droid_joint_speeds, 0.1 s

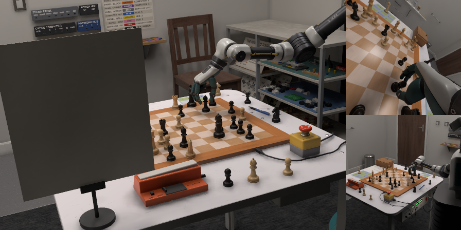R joints 28 41 69 27 -63 16, 533 -583 64, 0 0 -100, 88 -47 0, 31, tips 15 24 124, 23 70 125, 6 70 125, -10 40 58, -21 40 53. Torso joints 306. Base. Camera 1660 635 591, -58 -74 -33, -77 63 -7

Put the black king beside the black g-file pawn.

[0.01, 0.05, 0.09, 0.03, -0.09, 0.03, 0.63, 0.000, 0.000, 0.000, 0.000, 0.012, 0.000, 0.000, 0.000, 0.000, 0.000, 0.000, 0.000, 0.000, 0.000, 0.000, 0.000, 0.000, 0.000, 0.00]
